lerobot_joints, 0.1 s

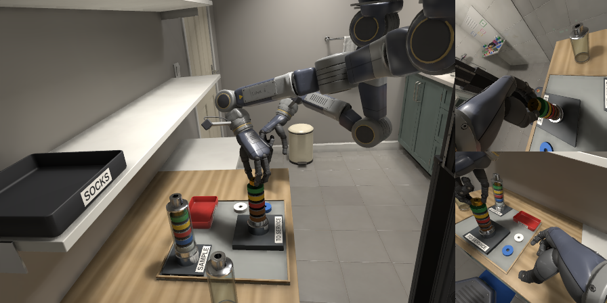R joints 37 0 4 103 43 -94 -38, 375 -267 180, -9 41 -91, 98 21 0, 44, tips 15 7 125, 16 87 126, 6 44 74, -10 40 66, -21 39 60. L joints -60 72 91 41 -97 -108 151, 424 -27 208, 1 0 -100, 69 -72 0, 23, tips 14 -27 124, 24 -65 125, 6 -65 126, -10 -43 56, -22 -42 51. Torso joints 755. Base. Camera 346 735 632, 18 -90 -40, -98 -15 -10
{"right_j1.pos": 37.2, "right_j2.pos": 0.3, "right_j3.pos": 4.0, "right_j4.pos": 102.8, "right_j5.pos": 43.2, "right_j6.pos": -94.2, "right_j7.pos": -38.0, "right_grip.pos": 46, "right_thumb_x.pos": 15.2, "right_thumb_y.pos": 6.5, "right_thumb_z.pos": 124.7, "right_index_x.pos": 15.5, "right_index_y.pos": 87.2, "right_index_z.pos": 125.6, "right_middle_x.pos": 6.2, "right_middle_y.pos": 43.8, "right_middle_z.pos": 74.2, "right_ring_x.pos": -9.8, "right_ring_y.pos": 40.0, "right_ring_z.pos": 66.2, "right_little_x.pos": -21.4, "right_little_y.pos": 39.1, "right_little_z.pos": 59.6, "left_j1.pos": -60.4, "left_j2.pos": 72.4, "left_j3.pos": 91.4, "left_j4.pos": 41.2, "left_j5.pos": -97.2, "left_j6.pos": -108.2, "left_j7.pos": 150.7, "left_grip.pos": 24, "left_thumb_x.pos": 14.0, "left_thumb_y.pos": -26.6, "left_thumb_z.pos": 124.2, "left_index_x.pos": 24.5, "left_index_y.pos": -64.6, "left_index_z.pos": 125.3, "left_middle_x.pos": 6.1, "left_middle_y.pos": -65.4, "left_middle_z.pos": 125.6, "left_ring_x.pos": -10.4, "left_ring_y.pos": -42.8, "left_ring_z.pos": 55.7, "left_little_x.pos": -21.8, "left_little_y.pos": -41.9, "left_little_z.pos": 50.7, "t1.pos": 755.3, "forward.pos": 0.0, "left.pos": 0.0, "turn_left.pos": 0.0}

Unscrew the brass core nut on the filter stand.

{"right_j1.pos": 37.3, "right_j2.pos": 0.2, "right_j3.pos": 4.0, "right_j4.pos": 102.9, "right_j5.pos": 43.3, "right_j6.pos": -94.3, "right_j7.pos": -38.1, "right_grip.pos": 46, "right_thumb_x.pos": 15.3, "right_thumb_y.pos": 6.8, "right_thumb_z.pos": 124.6, "right_index_x.pos": 15.6, "right_index_y.pos": 87.4, "right_index_z.pos": 125.6, "right_middle_x.pos": 6.9, "right_middle_y.pos": 43.8, "right_middle_z.pos": 74.4, "right_ring_x.pos": -9.9, "right_ring_y.pos": 39.9, "right_ring_z.pos": 66.2, "right_little_x.pos": -20.9, "right_little_y.pos": 39.1, "right_little_z.pos": 59.0, "left_j1.pos": -58.4, "left_j2.pos": 72.9, "left_j3.pos": 92.2, "left_j4.pos": 39.8, "left_j5.pos": -95.6, "left_j6.pos": -109.2, "left_j7.pos": 155.7, "left_grip.pos": 11, "left_thumb_x.pos": 15.0, "left_thumb_y.pos": -25.6, "left_thumb_z.pos": 124.2, "left_index_x.pos": 24.5, "left_index_y.pos": -65.6, "left_index_z.pos": 125.3, "left_middle_x.pos": 6.1, "left_middle_y.pos": -65.4, "left_middle_z.pos": 124.6, "left_ring_x.pos": -10.6, "left_ring_y.pos": -43.1, "left_ring_z.pos": 55.6, "left_little_x.pos": -21.1, "left_little_y.pos": -41.1, "left_little_z.pos": 51.3, "t1.pos": 755.4, "forward.pos": -0.1, "left.pos": 0.0, "turn_left.pos": 0.0}
